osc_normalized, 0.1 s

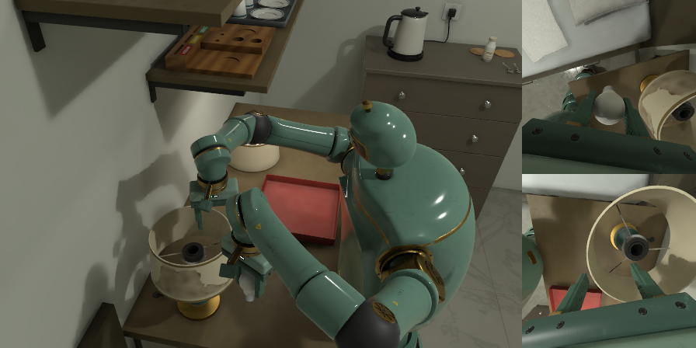R 500 3 314, -2 0 -100, 100 6 -2, 70. L 427 203 325, 0 0 -100, 72 -69 0, 43. Base. Camera 450 787 1083, -6 -78 -62, -100 6 1

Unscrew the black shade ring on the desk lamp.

[0.112, 0.018, -0.006, -0.001, 0.007, -0.283, -0.27, 0.000, 0.000, 0.000, 0.000, 0.000, 0.000, 0.35, 0.000, 0.000, 0.000]
